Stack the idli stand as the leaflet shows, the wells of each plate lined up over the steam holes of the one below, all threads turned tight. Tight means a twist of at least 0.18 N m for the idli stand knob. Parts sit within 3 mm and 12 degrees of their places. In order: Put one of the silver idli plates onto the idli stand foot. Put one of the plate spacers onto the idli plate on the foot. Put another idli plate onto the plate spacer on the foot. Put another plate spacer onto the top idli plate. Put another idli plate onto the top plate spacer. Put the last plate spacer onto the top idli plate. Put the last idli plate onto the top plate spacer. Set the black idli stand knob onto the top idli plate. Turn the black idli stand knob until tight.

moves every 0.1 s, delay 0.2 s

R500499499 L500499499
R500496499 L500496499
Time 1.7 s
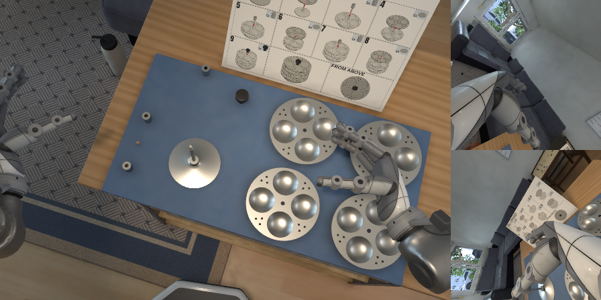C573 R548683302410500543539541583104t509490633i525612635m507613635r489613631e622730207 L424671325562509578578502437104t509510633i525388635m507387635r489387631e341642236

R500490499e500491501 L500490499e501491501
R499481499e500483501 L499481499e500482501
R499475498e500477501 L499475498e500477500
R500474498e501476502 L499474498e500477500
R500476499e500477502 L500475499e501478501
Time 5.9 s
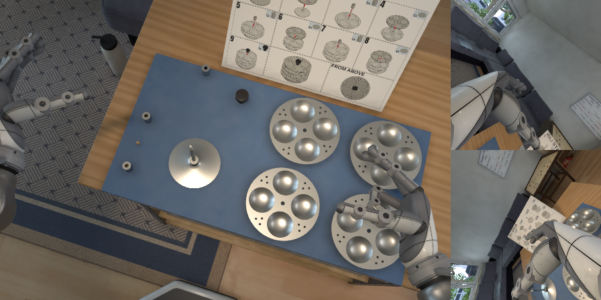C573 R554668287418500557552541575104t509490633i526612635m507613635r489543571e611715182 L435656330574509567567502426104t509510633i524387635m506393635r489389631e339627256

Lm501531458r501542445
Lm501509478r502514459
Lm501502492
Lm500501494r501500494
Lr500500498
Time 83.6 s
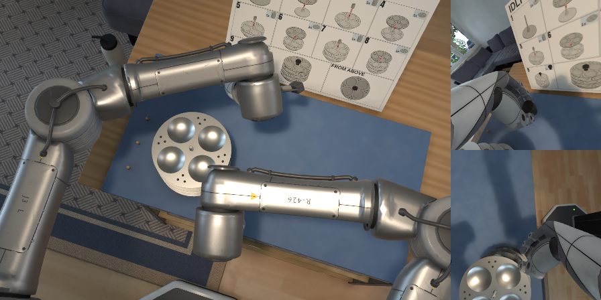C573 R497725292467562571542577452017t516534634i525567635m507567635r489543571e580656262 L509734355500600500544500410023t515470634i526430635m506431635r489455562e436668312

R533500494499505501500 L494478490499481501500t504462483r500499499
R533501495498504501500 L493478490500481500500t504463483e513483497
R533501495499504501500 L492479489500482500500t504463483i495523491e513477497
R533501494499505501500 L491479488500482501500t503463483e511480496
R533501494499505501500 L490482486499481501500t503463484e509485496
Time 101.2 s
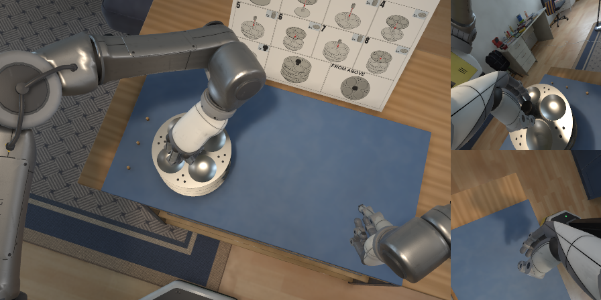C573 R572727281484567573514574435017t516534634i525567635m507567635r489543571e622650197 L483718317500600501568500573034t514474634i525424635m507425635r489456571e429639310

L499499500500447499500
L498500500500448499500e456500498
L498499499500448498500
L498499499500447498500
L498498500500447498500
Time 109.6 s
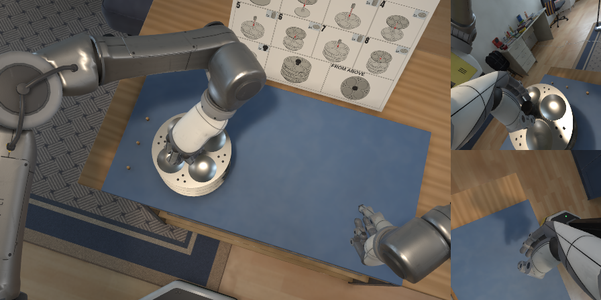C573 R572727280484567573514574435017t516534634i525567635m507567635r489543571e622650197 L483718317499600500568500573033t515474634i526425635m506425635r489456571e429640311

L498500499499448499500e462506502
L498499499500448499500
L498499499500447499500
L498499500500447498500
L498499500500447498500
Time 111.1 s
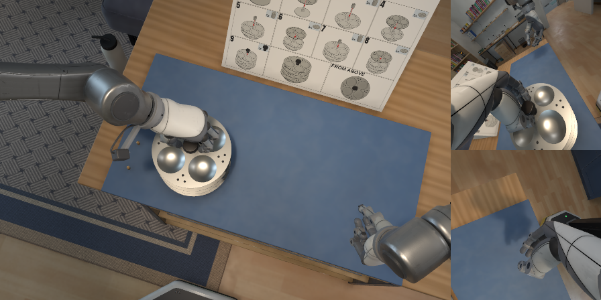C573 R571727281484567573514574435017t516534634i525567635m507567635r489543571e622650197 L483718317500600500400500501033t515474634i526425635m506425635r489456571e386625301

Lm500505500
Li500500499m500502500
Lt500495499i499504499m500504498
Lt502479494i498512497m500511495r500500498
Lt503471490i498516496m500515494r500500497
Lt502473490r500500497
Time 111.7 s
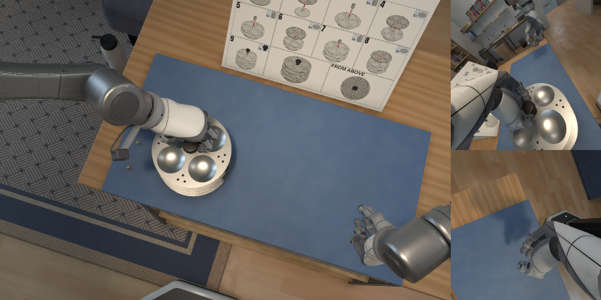C573 R571727281484567573514574435017t516534634i525567635m507567635r489543571e622650197 L483718317500600500400500501028t515472634i526427635m506428636r489456571e386625301

Lt502472490i498515495r500500497
Lt502473490r500500497
L499500499500501500500t502473490r500500497
L499501499500507500500t502473490r500499497
L499503499500517500500t502473490r500499497
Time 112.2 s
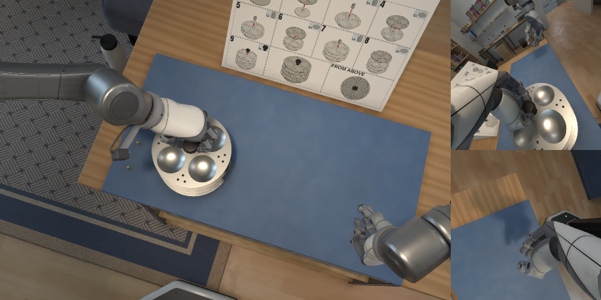C573 R571727281484567573514574435017t516534634i525567635m507567635r489543571e622650197 L483718317500600500400500501024t515470633i526429635m507430635r489456566e385625301

L499504499500533500500t503469488i498517494m499516493r500499497
L499504499500547500500t503465486i497519494m499518492
L499504499500554500500t504462483i497521493m499519491r500499498
L499504499500556501500t504462484
L499503499500556501500t504462484r500498499e549515515
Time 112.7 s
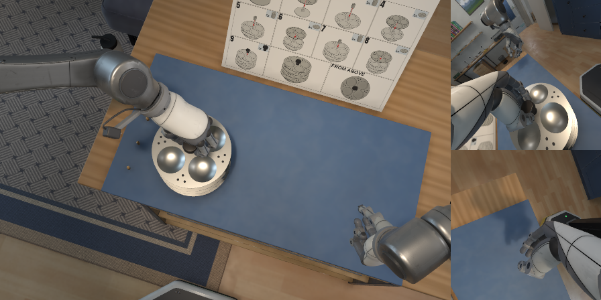C573 R571727280484567573514574435017t516534634i525567635m507567635r489543571e622650197 L483718317500600501411500545024t515470633i526429635m506430635r489455561e387637306

L498503499500555501500t504462484m500519492
L498504499500555501500t504462484
L498504499500556501500t504462483
L498504499500556502500t504462483e552498500
L498504500501555502500t504461483
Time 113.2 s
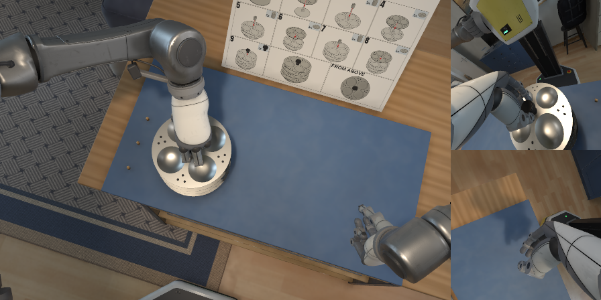C573 R572727280484567573514574435017t516534634i525567635m507567635r489543571e622650197 L483718317502600500491500600024t515470633i526429635m506430635r489453560e409644312

L498504500501555501500t504461483
L497503500501555501500t504462483
L497504500501556501500t504461483
L498504500501556501500t504461483e519484493
L498503501501555501500t504461483e512481493
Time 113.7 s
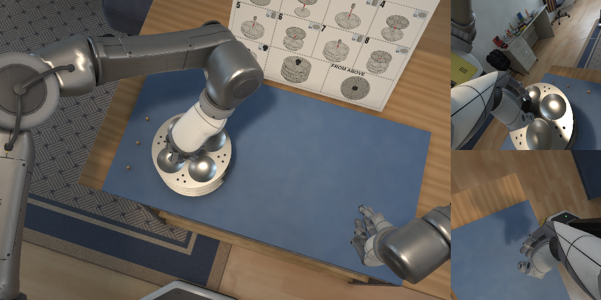C573 R572727280484567573514574435017t516534634i525567635m507567635r489543571e622650197 L483718317501600500580499560024t515470633i526430635m506431635r489453560e429640311

L498503501501555501500t504461483
L498504501500555501500t504461483
L498504501500556500500t504461483
L498503501500556500500t504461483e481481495
L498504501501555500500t504461483
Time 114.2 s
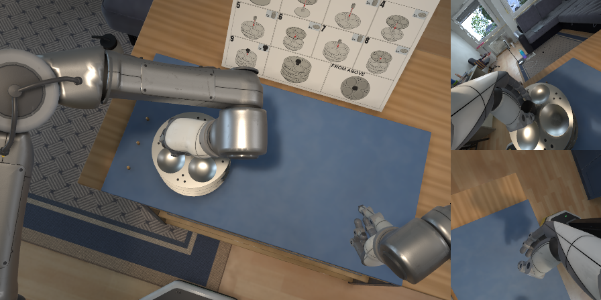C573 R571727280484567573514575435017t516534634i525567635m507567635r489543571e622650197 L483718317500600500593500463024t515470633i526430635m506431635r489453560e432630307

L499504501501555500500t504461483m499518492
L499503501500555500500t504461483
L499504500500556500500t504461483
L499503500500552500500t503461483e453499495
L498501500500533499500t503461483
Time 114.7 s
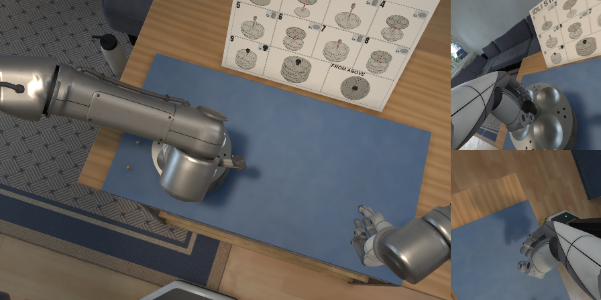C573 R571727280484567573514575435017t516534634i525567635m507567635r489543571e622650197 L483718317500600500516500401023t515470633i526430635m505431635r489453560e416621305

L499499500500512499500t503461483
Lt503461483
Lt503461483
Lt503461483m501517493
Lt503461483
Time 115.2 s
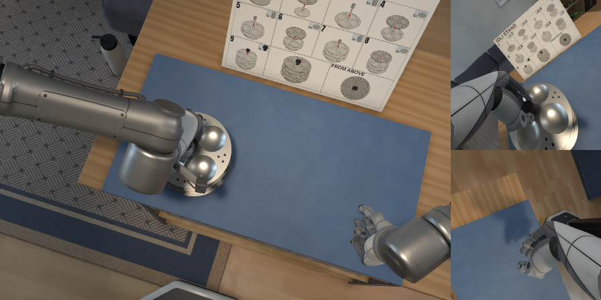C573 R572727281484567573514574435017t516534634i525567635m507567635r489543571e622650197 L483718317500600500467500406023t515470634i526430635m505431635r489453560e402620303

Lt502470489i498515495m500513495
Lt500489497i499505498m499505498
Lt500501500i499500500m499500500
Li500499500
Li500499500m500499500
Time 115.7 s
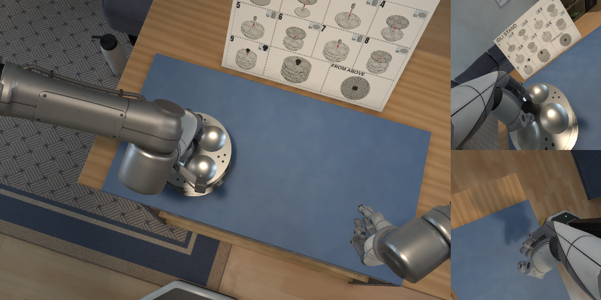C573 R571727281484567573514574435017t516534634i525567635m507567635r489543571e622650197 L483718317500600500467500405025t515471634i526429635m506430635r489453560e402620303

Lt500499500i500499500
Lt500501499i500497500m499497499
Lt500503499i500497500m499496499
hold
Lt500502500m500499500r500501501
L498499499500497500500t500500501m501500501r500502505
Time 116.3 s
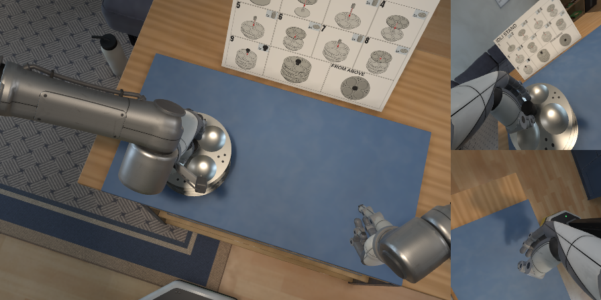C573 R571727281484567573514574435017t516534634i525567635m507567635r489543571e622650197 L483718317500600500467500405033t514475633i526425635m505426634r489453560e402620303

L498499499500479500500t500499501m502499501r500503507
L499499499500459500500t500498501r500503507
L500500499500449500500r500501506e550505506
L501500499501448501500
L500499500501448501500
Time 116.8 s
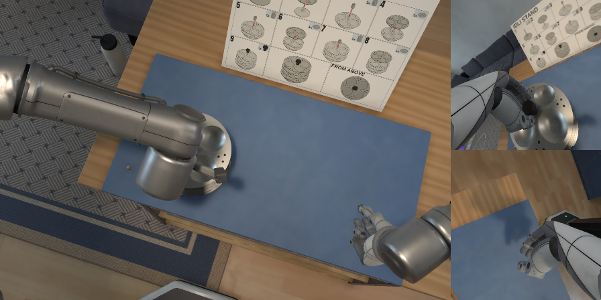C573 R571727280484567573514574435017t516534634i525567635m507567635r489543571e622650197 L483718317501600499507499400034t514475634i526425635m506425635r489457568e410621304

L499499499500447501500r500500501
L498500499499447501500e530517504
L498501499500447501500
L499500499500448501500
L499500499500448500500
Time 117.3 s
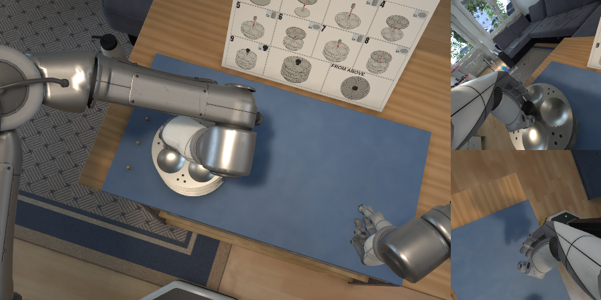C573 R571727281484567573514574435017t516534634i525567635m507567635r489543571e622650197 L483718317500600500586500449033t514474634i526425635m507425635r489456571e430627307

L498500500500448500500
L498500500500448500500
L498500499499447499500e491518506
L499500499499447499500
L499499500500448499500
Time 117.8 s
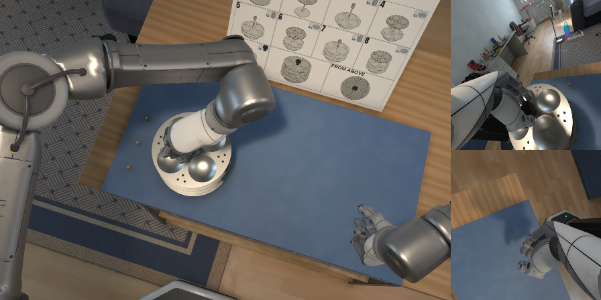C573 R571727281484567573514574435017t516534634i525567635m507567635r489543571e622650197 L483718317499600500591500542033t514474634i526425635m507425635r489456571e433638310

L498499500500448499500
L497499500500447499500
L497500500499447499500
L498499500499447499500
L499499499500447499500e453497495
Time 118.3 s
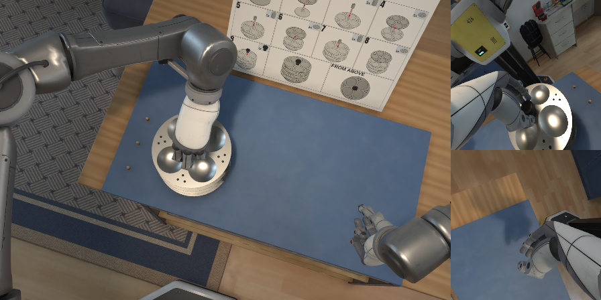C573 R571727281484567573514574435017t516534634i525567635m507567635r489543571e622650197 L483718317499600501517499599033t514474634i526425635m507425635r489456571e419643312

L499499499500447498500
L498498499500448498500
L497499500500448498500
L498499500500447498500
L499499499500447498500e475471483
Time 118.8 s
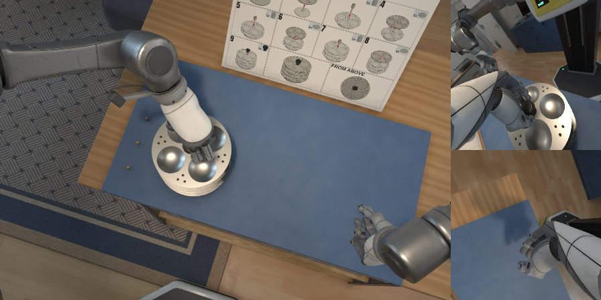C573 R571727280484567573514574435017t516534634i525567635m507567635r489543571e622650197 L483718317498600501428498570033t514474634i526425635m507425635r489456571e395641309

L499498499500451498500
L499497499500469498500
hold
hold
hold
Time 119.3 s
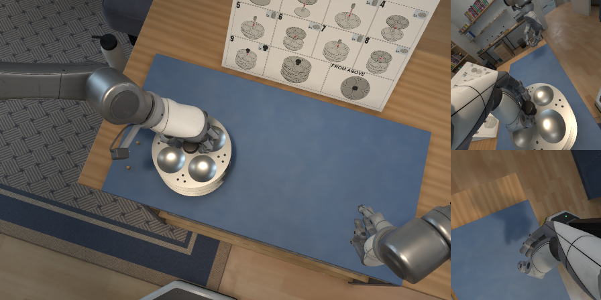C573 R571727280484567573514575435017t516534634i525567635m507567635r489543571e622650197 L483718317500600500400500501033t514474634i526425635m507425635r489456571e385627301

Lt500498500i500501500m500502500
Lt501495500i500505500m500505500
Lt501495500m500505500
Lt501495500i500502500m500505500
Lt501492498i499504499m500504498
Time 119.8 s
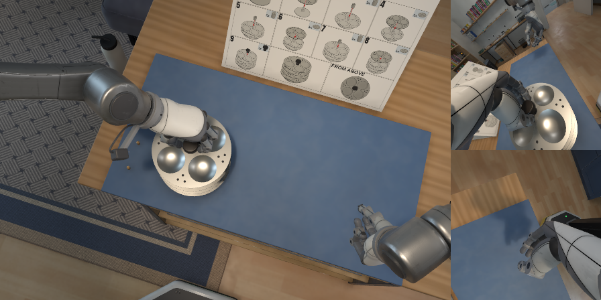C573 R571727281484567573514574435017t516534634i525567635m507567635r489543571e622650197 L483718317500600500400500501028t515472634i526427636m507427636r489456571e385626301

L499500499t502476492i498511497m500511495r500500497
Lt503470489i498515496m500513494
Lt503471489r500500497
L500499499500499501500t503471489i498515495m499514494r500500497
Lt503471489r500500497
L500500499501501500500t503471489r500500497
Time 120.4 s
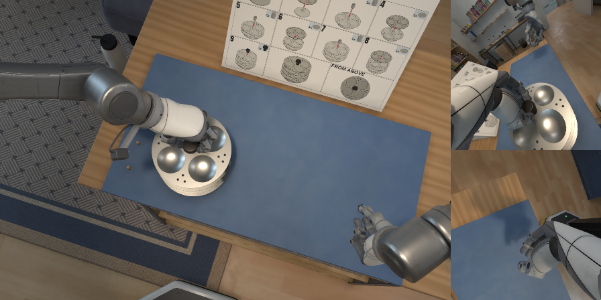C573 R571727281484567573514574435017t516534634i525567635m507567635r489543571e622650197 L483718317500600500400500501024t515469634i526428636m507429635r489456568e385626301

L499501499501508499500t503470489r500499497
L499503499500517500500t504466487i497517495m500516494r500499497
L499504499500533501500t504462484i497519494m500518493r500499497
L499504499500548500500t505460482i497521493m499519492
L499504499499554500500t505460482r500499498
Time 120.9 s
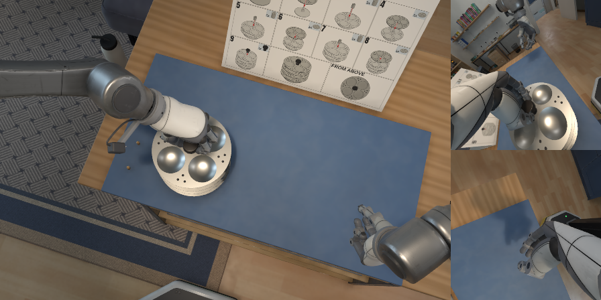C573 R571727280484567573514574435017t516534634i525567635m507567635r489543571e622650197 L483718317500600501402500519024t515469634i526428635m507429635r489455563e384630302

L499504499499555500500t505460482
L499504499500555501500t504460482r499498499
L499504498500556501500t504460482
L498504498500556501500t504460482e556506508
L498504499500555501500t504460482
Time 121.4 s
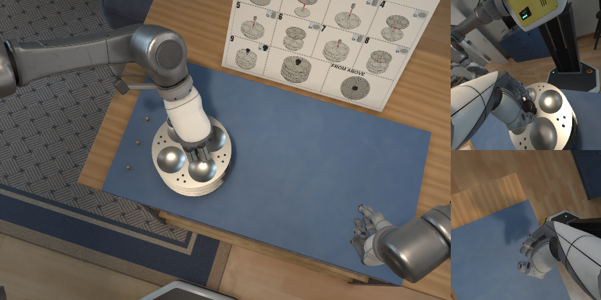C573 R571727281484567573514574435017t516534634i525567635m507567635r489543571e622650197 L483719317501600500462500592023t515469634i526429635m506430635r489453560e399644311

L498504499501555501500t504460482
L497504499501556501500t504460482
L497504499501556502500t504460482
L497504499501555502500t504460482e534488494
L497504500501555501500t504460482e526484493
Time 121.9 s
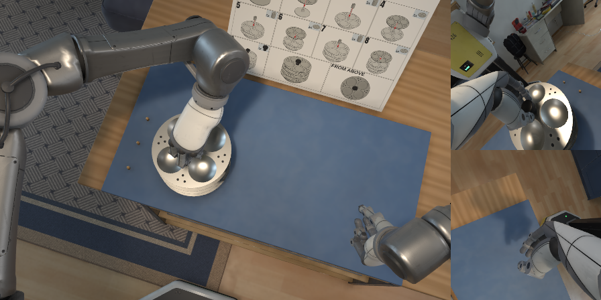C573 R572727280484567573514574435017t516534634i525567635m507567635r489543571e622650197 L484719317502600499559499581023t515469634i526429635m506430635r488453560e423644312

L497503500501556501500t504460482
L497503500501556501500t504460482
L497504501501555501500t504460482
L498504501500555501500t504460482
L498503501500555501500t504460482e489480495
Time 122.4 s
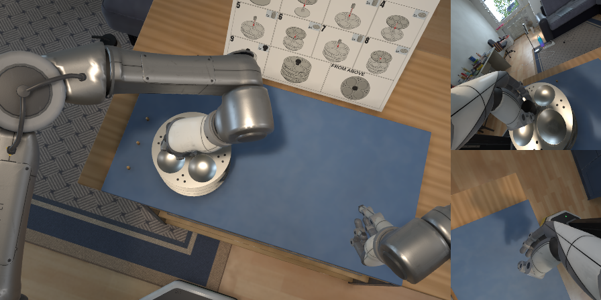C573 R572727280484567573514574435017t516534634i525567635m507567635r489543571e622650197 L483719317501600500600499492023t515469634i526429635m506430635r488453560e433635309

L498504501500555500500t504460481
L498504501501556500500t504460482
L498503501501556500500t503460482
L498504501500555500500t503460482
L499504501500555500500t503460482e454494496
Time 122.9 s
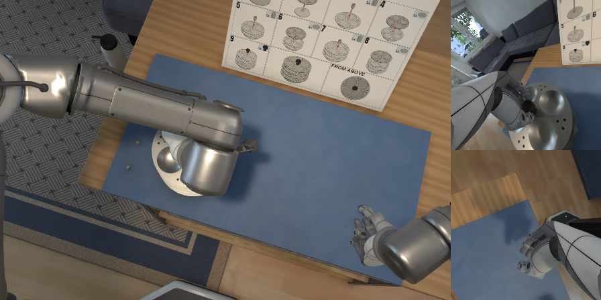C573 R571727280484567573514575435017t516534634i525567635m507567635r489543571e622650197 L483719317500600500545500410023t515469634i526429635m506430635r488453560e424624306

L499503501500552500500t503459482
L499501501500533499500t503459482m500517493
L499499501500512499500t503459482
Lt503459482
Lt503459481
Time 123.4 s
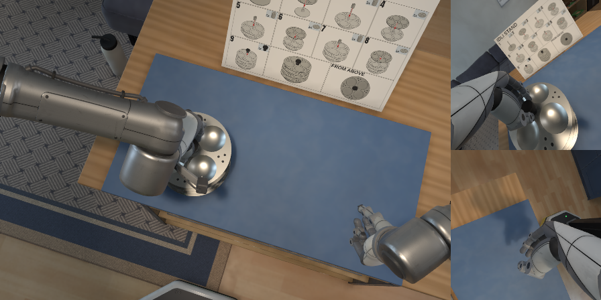C573 R571727281484567573514574435017t516534634i525567635m507567635r489543571e622650197 L483719317500600500467500405023t515470634i526429635m506431635r488453560e403621304

Lt503459481
Lt503459481
Lt502468488i497515495m500513495
Lt500489497i499505498m500505498
Lt500501500i501500500m500499500
Li500499500
Li500499500m500499500
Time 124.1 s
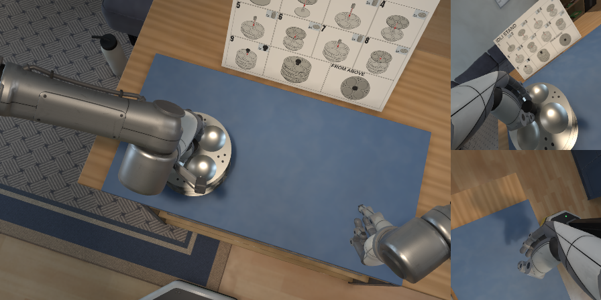C573 R571727280484567573514574435017t516534634i525567635m507567635r489543571e622650197 L483719317500600500467500406025t515470634i526429635m506430635r488453560e402621304

Lt500499500i500499500m500499500
Lt500501499i500497500m500497500
Lt500502499i500496500m500496500
Lt500502499i500498500
Lm500499500
Lt500501500r500501503
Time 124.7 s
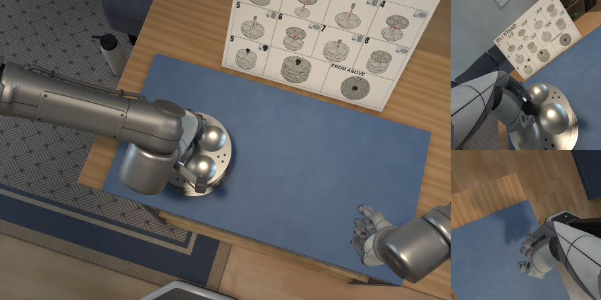C573 R571727281484567573514574435017t516534634i525567635m507567635r489543571e622650197 L483719317500600500467500406032t515474634i526425635m506426635r488453560e402621304

Lt500500501m501500500r501503506
L499499499500497500500t500499501i499500500r501503507
L499499499500479500500r500502507
L499500500500459500500
L500500500500449500500m500499500r500500503e548505506
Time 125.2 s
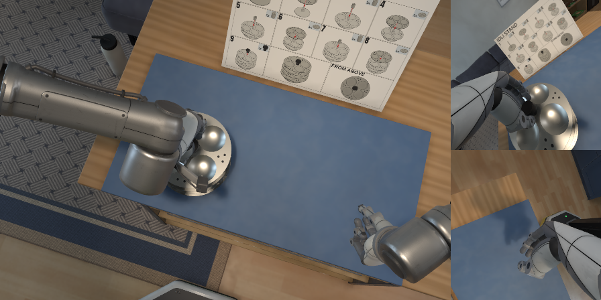C573 R571727281484567573514574435017t516534634i525567635m507567635r489543571e622650197 L483719317500600500472500404034t514475634i526425635m507425635r489456567e402621304

L500500499500447500500
L499499499500448501500t500499500
L498499499500448501500
L499500499500447501500e532516503
L499500499500447501500
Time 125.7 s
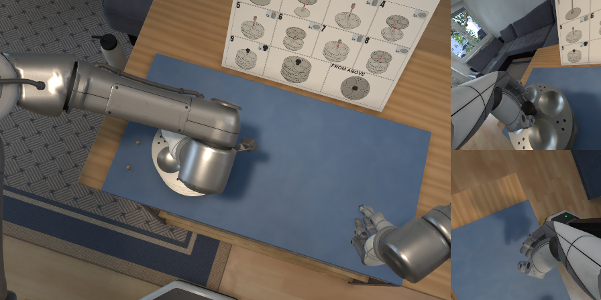C573 R572727280484567573514574435017t516534634i525567635m507567635r489543571e622650197 L483719317501600499560499420034t514474634i525425635m507424635r489456571e423624306

L499500499500448501500
L499500499500448500500e513516503
L498500500500448500500e508511502
L499499500500448500500r500500501
L499499500499448500500
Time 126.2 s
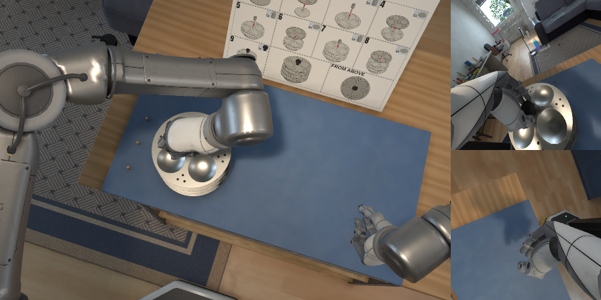C573 R571727281484567573514574435017t516534634i525567635m507567635r489543571e622650197 L483719317500600500600500505033t514474634i525425635m507424635r489456571e434633308

L498499500499447499500e483516507
L498500500500447499500
L498499500500448499500
L498499500500448499500
L498499500500447499500
